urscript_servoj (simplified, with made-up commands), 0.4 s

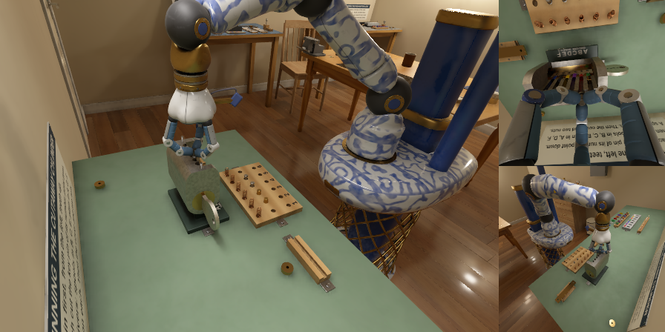R joints 35 45 54 76 -36 77 -36, 596 -45 179, 0 0 -100, 59 80 0, 6, tips 0 -11 131, 10 5 132, -10 5 131. Torso joints 494. Base. Camera 767 443 514, -44 -69 -58, -87 49 7
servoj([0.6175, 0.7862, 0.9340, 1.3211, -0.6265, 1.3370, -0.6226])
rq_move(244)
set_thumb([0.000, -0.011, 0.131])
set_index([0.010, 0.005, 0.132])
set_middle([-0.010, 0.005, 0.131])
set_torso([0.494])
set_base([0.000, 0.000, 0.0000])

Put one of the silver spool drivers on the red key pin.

servoj([0.6187, 0.7978, 0.9294, 1.3228, -0.6256, 1.3310, -0.6265])
rq_move(255)
set_thumb([0.000, -0.004, 0.128])
set_index([0.000, 0.000, 0.125])
set_middle([-0.001, 0.000, 0.125])
set_base([0.000, 0.000, -0.0003])
